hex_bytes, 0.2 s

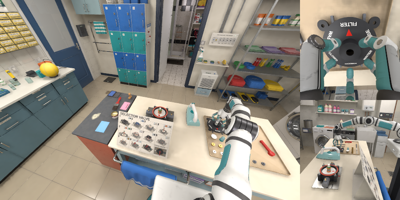R 632 781 583, -1 100 -1, -31 0 95, 70, tips 0 -43 147, 40 -13 146, 25 34 146, -25 35 146, -40 -14 146. Base. Head 15 41. Camera 861, 0 66 75, 100 0 0

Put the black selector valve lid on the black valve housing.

8028078028008008008E1800800800800800800800800800800800800800800800800800800800800
